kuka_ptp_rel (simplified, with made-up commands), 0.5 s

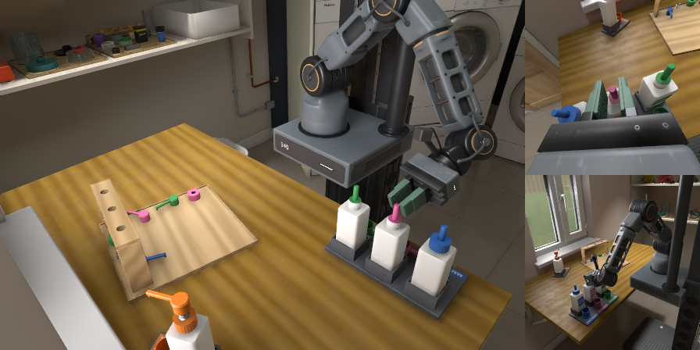R joints -81 39 105 -74 72 142, 296 413 194, 90 -18 -40, -19 -98 0, 21. Torso joints 535. Base. Camera 849 693 647, -51 -66 -55, -77 64 -5

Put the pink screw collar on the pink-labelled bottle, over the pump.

PTP_REL {A1 4.63, A2 -14.49, A3 11.49, A4 0.44, A5 -5.16, A6 -9.64}
